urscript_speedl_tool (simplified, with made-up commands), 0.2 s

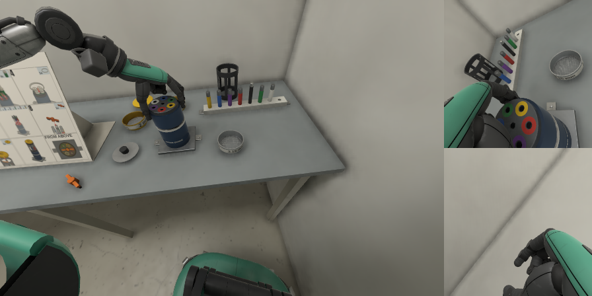R 175 -301 261, 13 82 56, 19 -58 80, 17, tips 15 24 124, 15 70 126, 6 43 74, -10 40 66, -22 39 60. L -171 252 345, -2 100 0, -81 -2 -59, 80, tips 14 1 124, 24 -93 126, 7 -94 126, -10 -43 56, -22 -42 50. Base. Head 13 38. Camera 385, -4 78 62, 100 5 0

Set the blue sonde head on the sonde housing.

right: speedl(in_tool([0.000, 0.000, 0.000, 0.00, 0.00, 0.00]), a=5)
right: rq_move(208)
right: set_thumb([0.000, 0.000, 0.000])
right: set_index([0.000, 0.000, 0.000])
right: set_middle([0.000, 0.000, 0.000])
right: set_ring([0.000, 0.000, 0.000])
right: set_little([0.000, 0.000, 0.000])
left: speedl(in_tool([0.002, 0.000, -0.014, 0.02, 0.01, 0.33]), a=5)
left: rq_move(82)
left: set_thumb([0.000, 0.000, 0.000])
left: set_index([0.000, 0.000, 0.000])
left: set_middle([0.000, 0.000, 0.000])
left: set_ring([0.000, 0.000, 0.000])
left: set_little([0.000, 0.000, 0.000])
set_base([0.000, 0.000, 0.00])
set_head([0.00, 0.00])
